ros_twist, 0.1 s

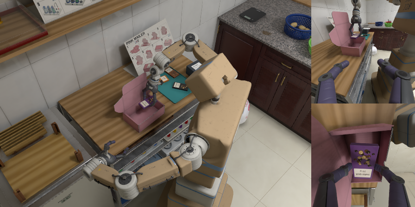R 444 -143 121, 13 27 -95, -89 46 0, 50, tips 0 -34 146, 0 33 146. L 421 245 167, -10 -95 -31, -99 10 0, 70, tips 0 44 146, 0 -43 147. Base. Camera -118 958 1484, 28 -60 -75, -91 -42 0

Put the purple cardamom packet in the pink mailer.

right_twist: {linear: {x: 0.038, y: 0.060, z: -0.153}, angular: {x: -0.03, y: -0.03, z: 0.26}}
right_gripper: {position: 0.035}
right_thumb: {thumb_x: 0.000, thumb_y: 0.000, thumb_z: 0.000}
right_index: {index_x: 0.000, index_y: 0.000, index_z: 0.000}
left_twist: {linear: {x: 0.000, y: 0.000, z: 0.000}, angular: {x: 0.00, y: 0.00, z: 0.00}}
left_gripper: {position: 0.070}
left_thumb: {thumb_x: 0.000, thumb_y: 0.000, thumb_z: 0.000}
left_index: {index_x: 0.000, index_y: 0.000, index_z: 0.000}
cmd_vel: {linear: {x: 0.000, y: 0.000}, angular: {z: 0.00}}
